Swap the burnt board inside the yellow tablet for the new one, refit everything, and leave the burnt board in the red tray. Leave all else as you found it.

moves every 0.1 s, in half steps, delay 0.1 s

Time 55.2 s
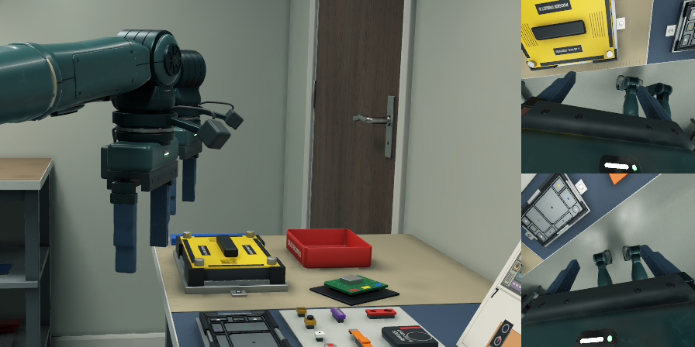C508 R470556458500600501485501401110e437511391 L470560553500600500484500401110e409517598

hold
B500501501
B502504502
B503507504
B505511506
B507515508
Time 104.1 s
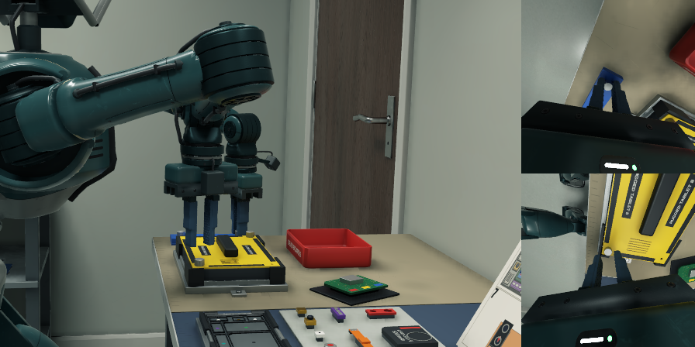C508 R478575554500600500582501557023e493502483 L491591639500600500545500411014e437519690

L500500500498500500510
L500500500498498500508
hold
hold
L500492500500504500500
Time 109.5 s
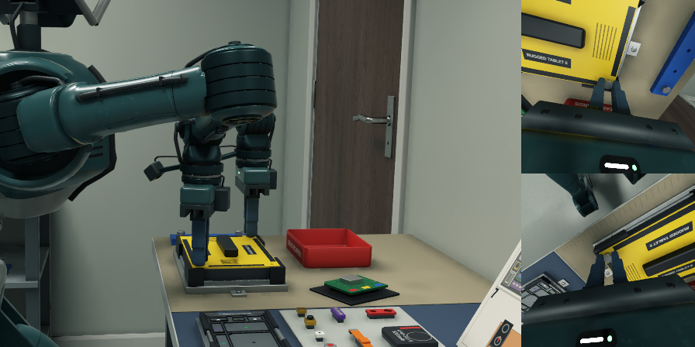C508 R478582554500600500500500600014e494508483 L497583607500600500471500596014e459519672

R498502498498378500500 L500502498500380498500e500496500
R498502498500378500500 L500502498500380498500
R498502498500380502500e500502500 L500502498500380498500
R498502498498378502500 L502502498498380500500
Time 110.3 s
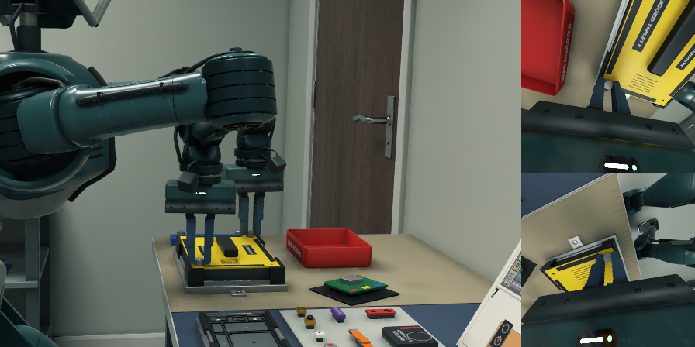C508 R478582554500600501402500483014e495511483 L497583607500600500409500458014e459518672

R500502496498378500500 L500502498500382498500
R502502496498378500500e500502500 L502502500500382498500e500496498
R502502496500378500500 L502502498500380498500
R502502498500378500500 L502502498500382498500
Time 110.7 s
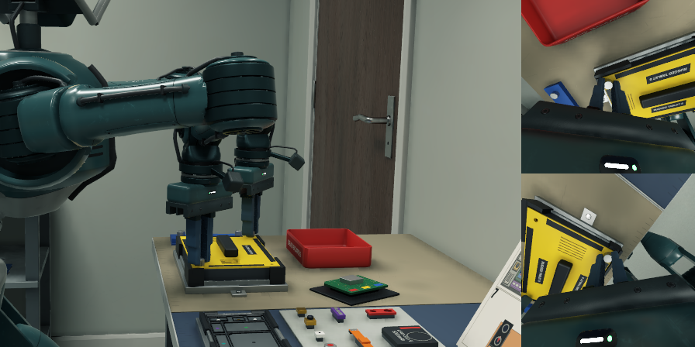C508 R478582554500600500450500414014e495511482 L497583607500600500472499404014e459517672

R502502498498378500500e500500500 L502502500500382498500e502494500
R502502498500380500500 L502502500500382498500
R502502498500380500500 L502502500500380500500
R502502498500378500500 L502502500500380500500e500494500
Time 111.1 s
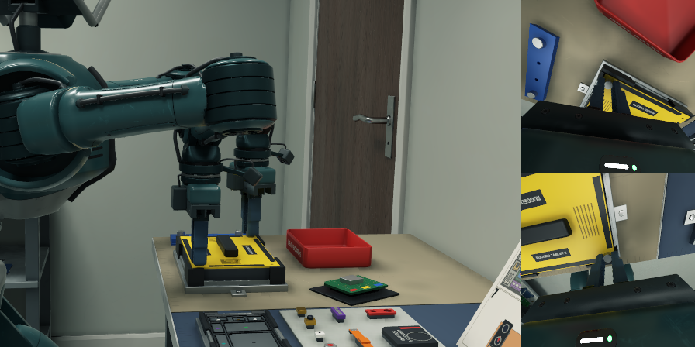C508 R478582554500600500533500406014e495512482 L497583607500600500554500416014e459516672

R502502498500378500500 L502502500500382498500
R502502500500378500500 L502502500500382498500
R502502500500388500510e500500500 L502502500500388500510
R502502500500428500509 L500502500500428500509
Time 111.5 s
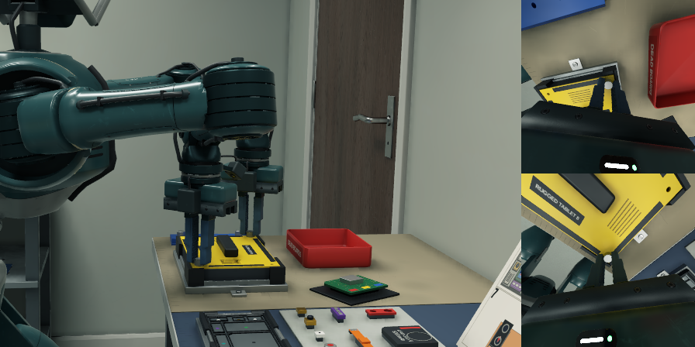C508 R478582554500600500594500465014e495513482 L497583607500600500599500485014e459516672

R500500500500472500500 L500500500500472498500
L500498500
R500500500500508500500 L500498500500508500500
R502500500500548500500 L500500500500550502500e500496500
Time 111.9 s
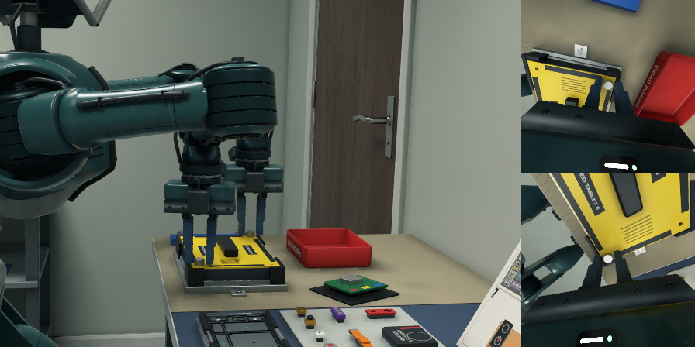C508 R478582554500600500600500497023e495513482 L497583607500600500598500517023e459516672

R500500500500592500500 L500500500500594502500
R500500500500616500500 L500500500500616500500
R500500500500622500500e500494502 L500502500500620500500e500504498
R500500500500622500500 L500500500500622500500
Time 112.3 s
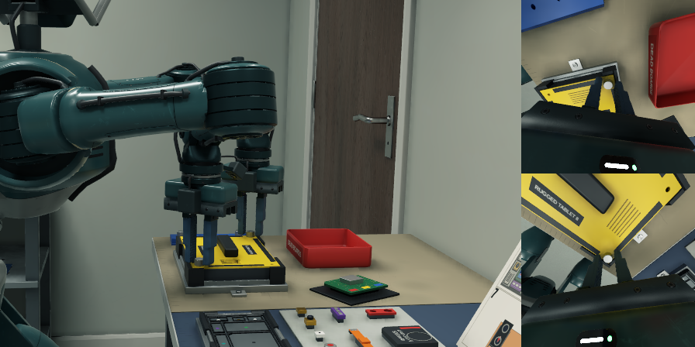C508 R478582554500600500584500445023e495513482 L497583607500600500593500463023e459516672

R500500500500622500500 L500500500500622502500
R500500500500622500500e500496502 L500500500500622502500e500504498
R500500500500622500500 L500502500500622500500
R500500500500622500500 L500500500500622500500
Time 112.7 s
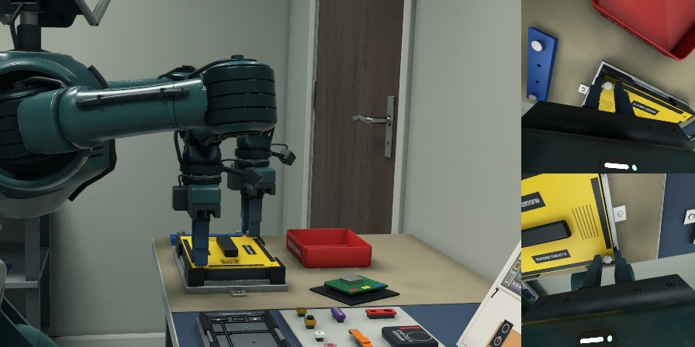C508 R478582554500600500511500401023e495512482 L497583607500600499531500405023e459517672

R500500500500622500500e500494502 L500500502502622500500e498502500
R500500500500622500500 L502500500502620500500
R500500500500620498500 L500500500500620502500
R500502500500620500500e500494504 L500500500500622502500e498502500
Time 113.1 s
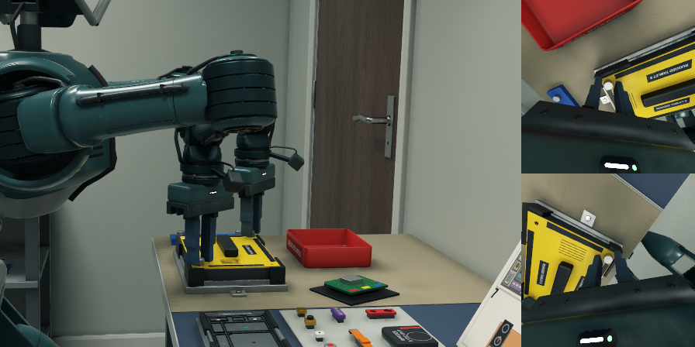C508 R478582554500600500431500428023e495511482 L497583607500600500447500415023e459518672

R500500500500622500500 L500500500500622500500
R500500500500622500500 L500500500500622500500
R500500500500622500500e500494504 L500500500500622502500e498502498
R500500500500622500500 L500500500502622502500
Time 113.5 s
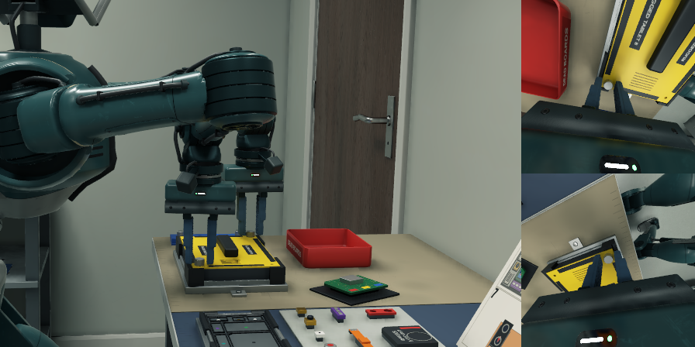C508 R478582554500600500400500507023e494510482 L497583607500600499401500486023e459519672

R500500500500622500500 L500500500500622500500
R500500500500622500500e500492504 L500500500500622500500e498502500
R500500500498622500500 L500500500500622500500
R500500500498620500500 L500500500500622500500
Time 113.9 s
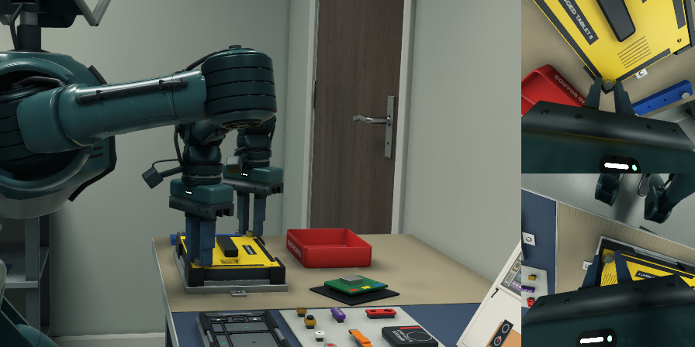C508 R478582554500600500442500581023e494509483 L497583607500600500426500567023e459519672

R500500500500620500500 L500502500500620502500e500502500
R500500500500622498500e498490502 L500500500500620502500
R500500500500622498500 L500498500500622500500
R500500500500622500500 L500498500500622500500
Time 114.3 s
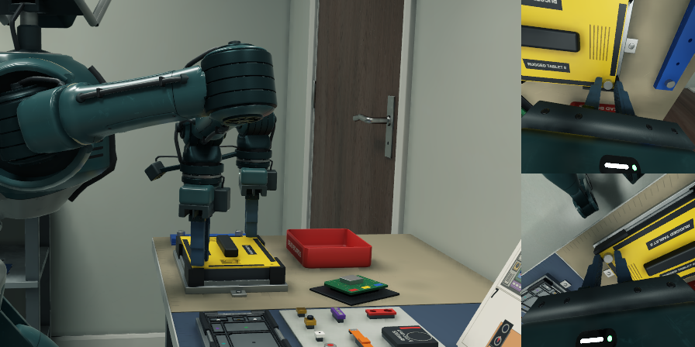C508 R478582554500600500524500597023e494508483 L497583607500600500504500600023e459519672

R500500500500614500485e498492502 L500500500500614500485e502500502
R500500500500574500500 L500502500500574500500
hold
R500500500500504500500
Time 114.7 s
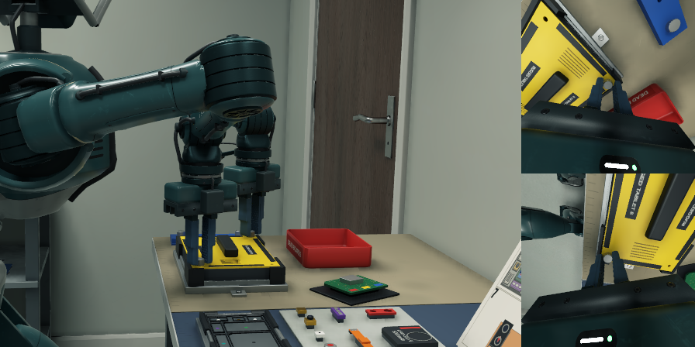C508 R478582554500600500584500555015e494506484 L497583607500600500571500571016e459520672

hold
hold
R500500500500452500500 L500500500500452500500
R500500500500402500500 L500500500500404500500
R500500500500380500500 L500500500500380500500e500494500
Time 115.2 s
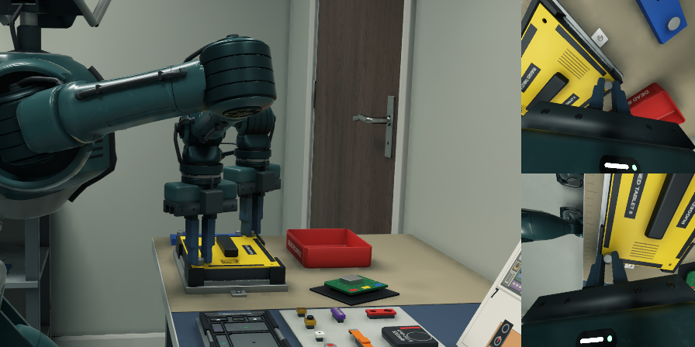C508 R478582554500600500578500563014e494506484 L497583607500600499563500577014e459520673

R500500500500380502500 L500500500500378500500
R498500500500378502500e500500500 L500500500500378500500
R498500500500378500500 L500500500500378498500
R498500498500378500500 L500500500500378498500e502494496
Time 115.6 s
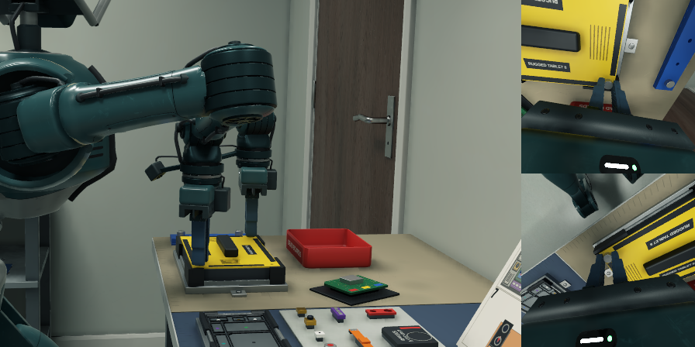C508 R478582554500600500503500600014e494508483 L497583607500600499482500598014e459520672

R498500498498378500500 L500500500500378500500
R498500498498378500500 L500500500500380500500
R500500498498378502500 L500500500500380500500e500494498
R500500498498378502500 L500500500500378498500
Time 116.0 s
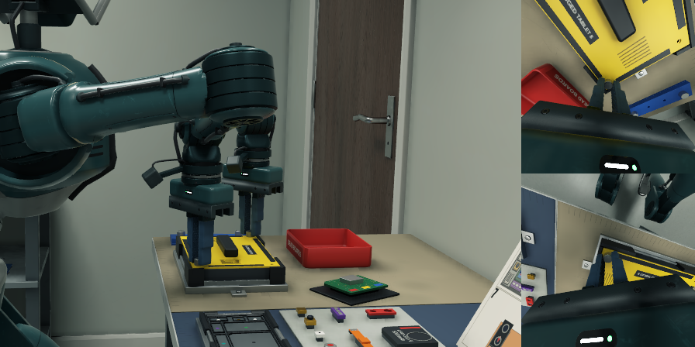C508 R478582554500600501425500566014e495509483 L497583607500600499413500549014e459519672

R500500496500380500500e498500498 L500500500500378498500
R500500496500380500500 L500500500500378500500
R500500496498378500500 L500500500500378500500
R500500496498378500500 L500500500500378498500
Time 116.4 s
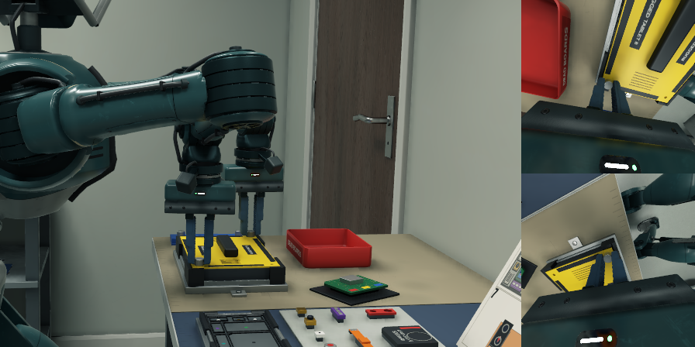C508 R478582554500600501401500485014e494510483 L497583607500600500406500465014e459518672

R502500496498378500500 L500500500500378498500e500492498
R502500496498378500500e500500500 L502500500500378498500
R502500496498378500500 L502500500500378500500
R502500498500378500500 L502500500500378500500
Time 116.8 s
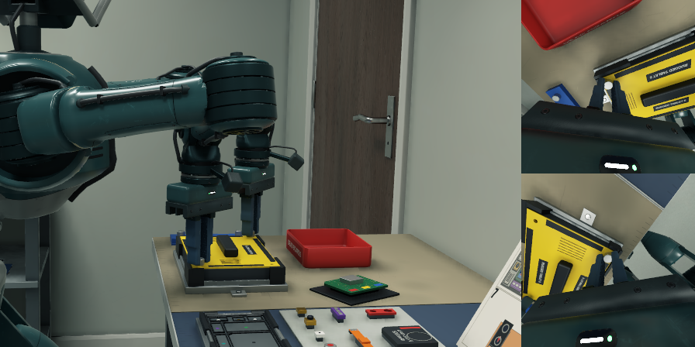C508 R478582554500600500449500414014e495511482 L497583607500600499467499406014e458517672

R502500498500378500500e500502500 L500500500502378498500
R502500498500378500500 L500500500502378498500
R502500498500380500500 L500500500500378500500e500490498
R502500498500380500500 L500500500500378500500
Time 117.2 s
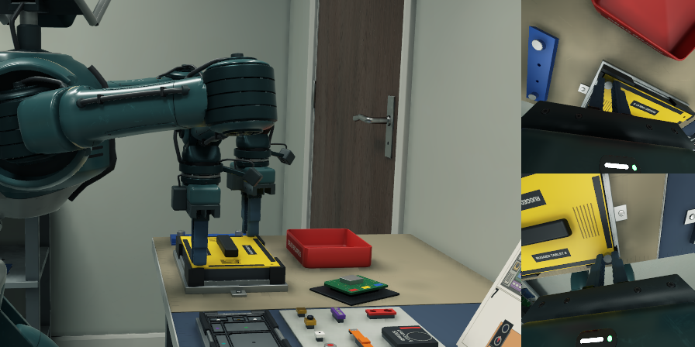C508 R478582554500600500533500406014e495512482 L497583607500600500552500414014e459517672

R502500500500378500500 L500500500500378500500
R502500500500378500500e500498500 L500500500500380498500
R502500500500386500510 L500500500500386498510
R502500500500426500509 L500500500500426500509
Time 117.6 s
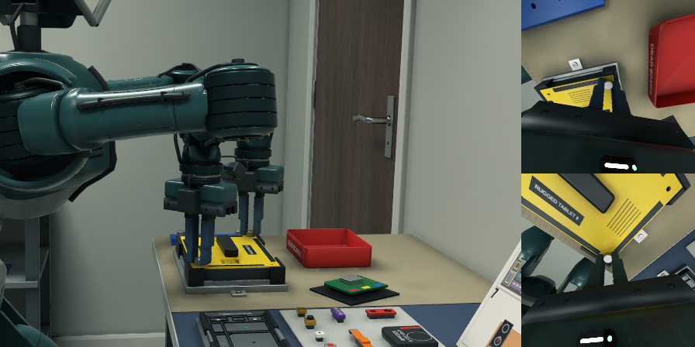C508 R478582554500600500593500464014e495513482 L497583607500600500599500485014e459516672

hold
R500500500500496500500 L500500500500496500500
R500500500500508500500 L500500500500508500500
R500500500500548500500 L500500500500548500500e500496500
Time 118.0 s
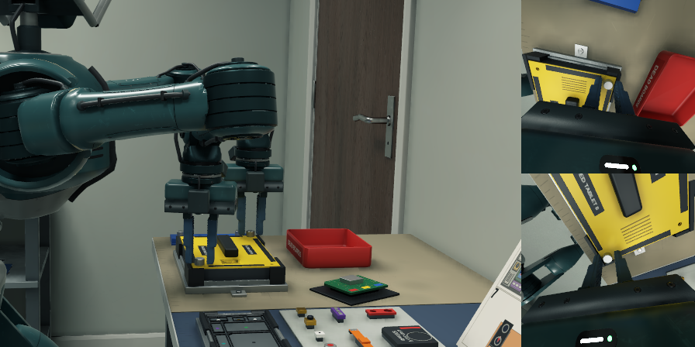C508 R478582554500600500600500497023e495513482 L497583607500600500598500517023e459516672

R500500500500592500500 L502500500500594500500
R500500500500616500500 L500500500500618500500
R500500500500622500500e500494500 L500500500500620500500e498502500
R500500500500622500500 L500500500500620502500
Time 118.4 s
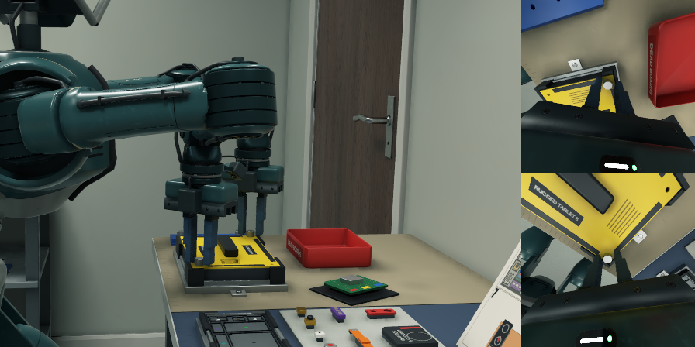C508 R478582554500600500584500445023e495513482 L497583607500600500593500463023e459516672

R498500500500622498500 L500500500500622502500
R500500500500622498500e500494502 L500500500500622502500e500504500
R500500500500622500500 L500500502500622500500
R500500500500622500500 L500500500500622500500
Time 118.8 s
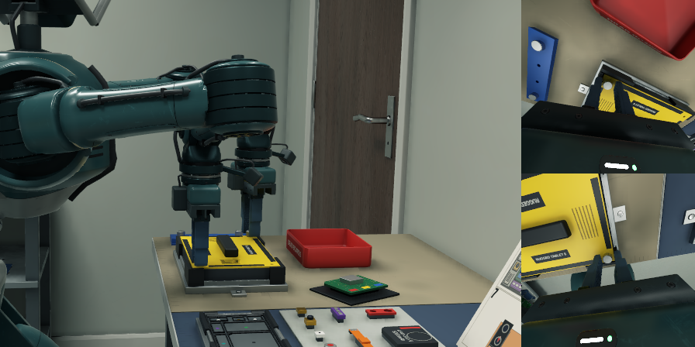C508 R478582554500600500511500401023e495512482 L497583607500600499532500405023e459517672

R500500500500622500500e500494502 L500502500502622500500e498502500
R500500500500620500500 L500500500500622500500
R500500500500620500500 L500498500500622500500
R500500500500622500500e500494502 L500500500500622502500e498502498
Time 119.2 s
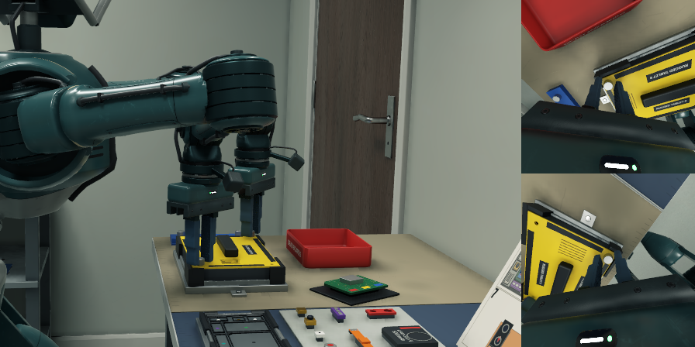C508 R478582554500600500431500428023e495511482 L497583607500600500447500415023e459518672

R500500500500622498500 L500500500502622502500
R500500500500622498500 L500500500502620500500
R500500500500622500500e500492502 L500500500500620500500e498502498
R500498500500622500500 L500502500500622502500
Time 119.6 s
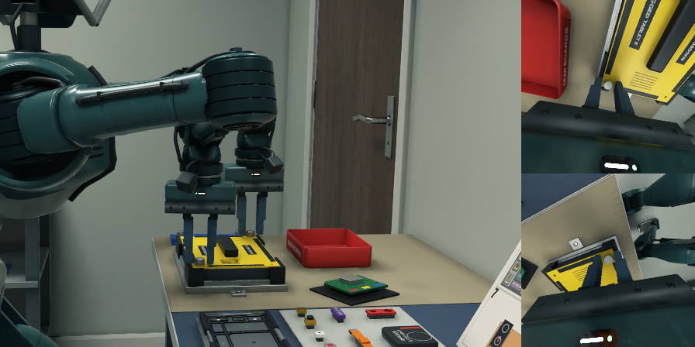C508 R478582554500600500400500507023e495510483 L497583607500600500401500486023e459519672

R500498500500622500500 L500500500500622502500
R498500500500622500500 L500500500500622500500e500502500
R500502500500622500500 L500500500500622500500
R500500500500622500500e498490504 L500500500500622500500
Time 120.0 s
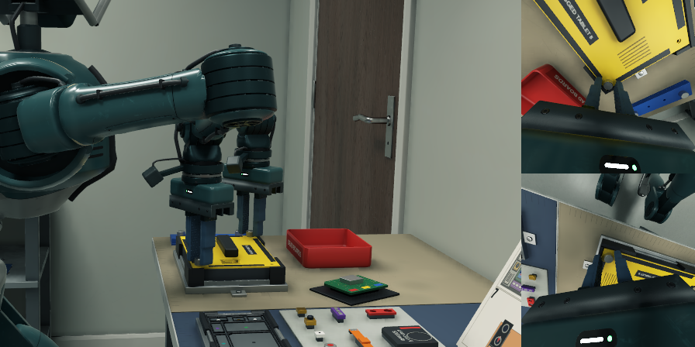C508 R478582554500600500441500581023e494509483 L497583607500600500426500567023e459519672

R500500500500622500500 L500500500500622502500
R500500500498620500500 L500498500500622502500e500498500
R500500500498622500500 L500500500500622500500
R500500500500622498500e498488504 L500500500500622500500
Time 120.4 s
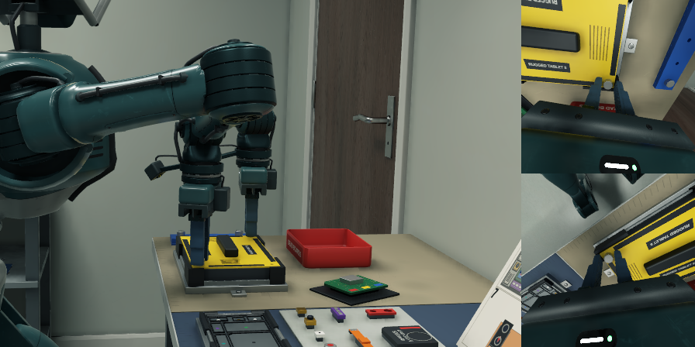C508 R478582554500600500524500597023e494507483 L497583607500600500504500600023e459520672

R500500500500614498485 L500500500500614500485
R500500500500572500500 L500500500500572500500
R500500500500528500500 L500500500500528500500
R500500500
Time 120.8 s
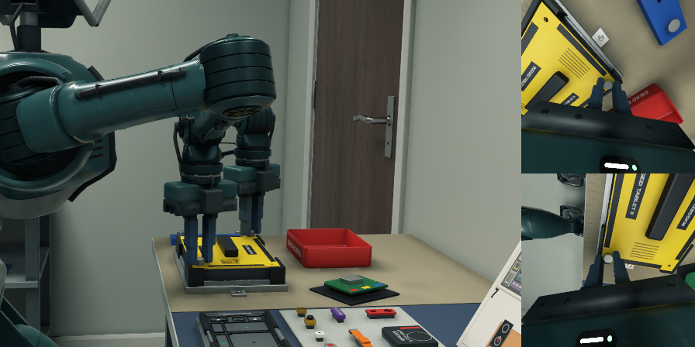C508 R478582554500600500584500555016e494506484 L497583607500600500571500571015e459521673

R500500500500500500500
hold
hold
R500500500500452500500 L500500500500452500500e502492496
R500500500500402500500 L500500500500402500500
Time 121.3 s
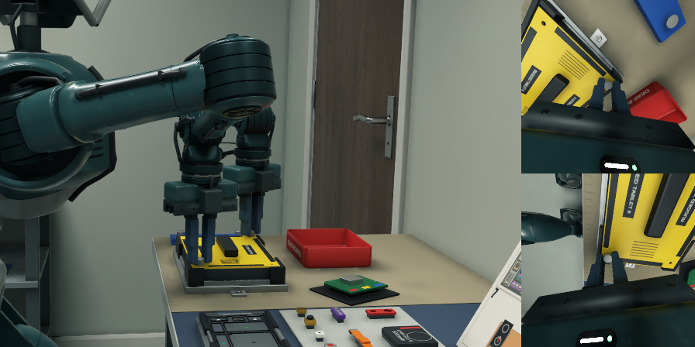C508 R478582554500600500583500555015e494506484 L497583607500600500570500571014e459521673

R500500500500380502500 L500500500500380500500
R500500500500380502500 L500500500500380500500e500496500
R500500500500378500500 L500500500500378498500
R500500498500378500500e500504500 L500500500500378498500
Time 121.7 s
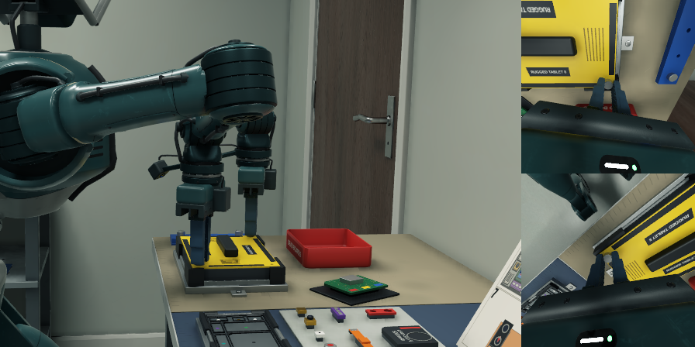C508 R478582554500600500514500599015e494508483 L497583607500600500493500600014e459520672

R498500498500378500500 L500500500500378500500
R498500498500378500500 L500500500500378500500e502494496
R498500498500378500500 L500500500500378500500
R500500498500378502500e500504498 L500500500500378498500
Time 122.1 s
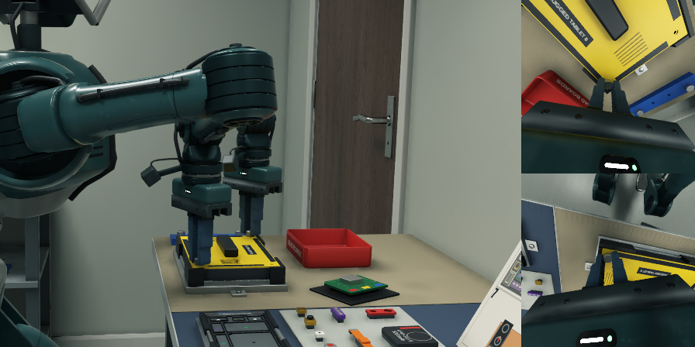C508 R478582554500600500432500574015e494509483 L497583607500600500419500558014e459519672

R500500498498378502500 L500500500500378498500
R500500498500378500500 L500500500500378500500e500492498
R500500496500378500500e498502498 L500500500500378500500
R500500496500380500500 L500500500500380498500
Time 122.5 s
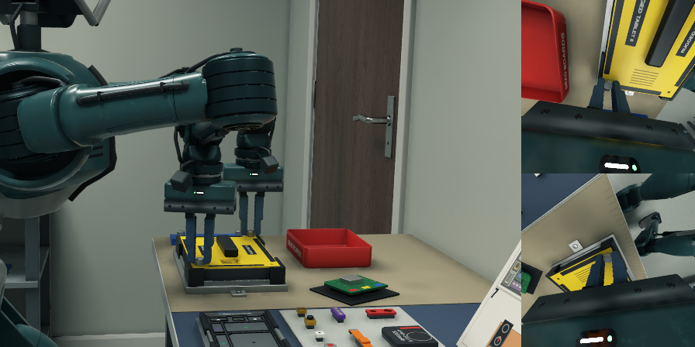C508 R478582554500600501400500495015e495510483 L497583607500600500403500475014e459518672

R500500496498380500500 L500500500500380498500
R502500496498378500500 L500500500500378498500
R502500498498378500500e502504500 L500500500500378500500
R502500498500378500500 L500500500500378500500
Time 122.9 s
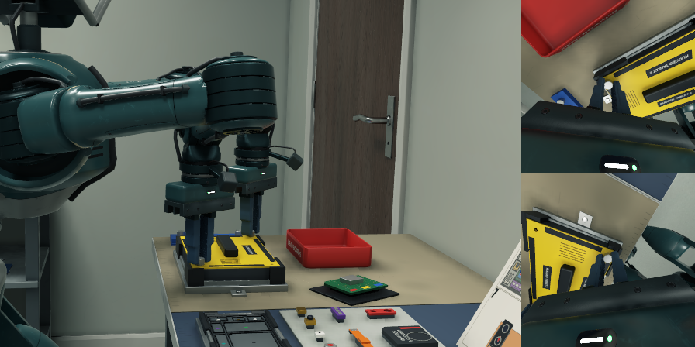C508 R478582554500600500440500420015e495511482 L497583607500600499457499410014e458518672

R502500498500378500500e500498500 L500500500500378500500e500490496
R502500498500378500500 L500500500500378498500
R502500498500378500500 L502500500502378498500
R502500498500378500500 L502500500500378500500e502496496
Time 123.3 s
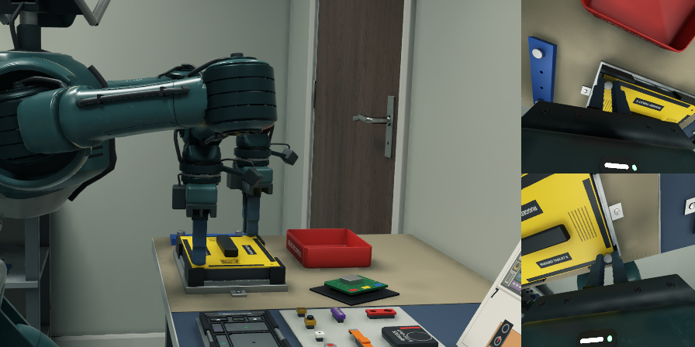C508 R478582554500600500522500403015e495512482 L497583607500600499542499409014e458517672

R502500498500378500500 L500500500500378500500
R502500500500380500500e500498500 L500500500500378500500
R502500500500380500500 L500500500500378500500
R502500500500386500510 L500500500500386500510e500492498
